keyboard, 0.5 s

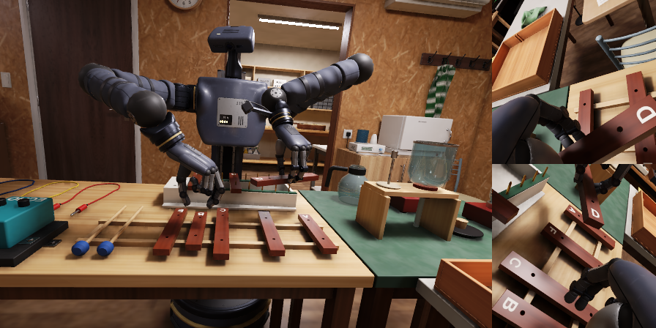R -94 200 511, 0 100 1, 100 0 9, 36, tips 15 21 124, 24 72 125, 6 72 125, -10 40 66, -22 39 59. L 120 154 607, 0 100 0, -53 0 85, 26, tips 15 -26 124, 24 -67 125, 6 -68 125, -10 -41 57, -22 -41 52. Camera 287, 1 21 98, 100 -7 0

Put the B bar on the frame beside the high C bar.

R> a1 f21 s2 L> a7 w56 e44 x15 ring -1 -2 -2
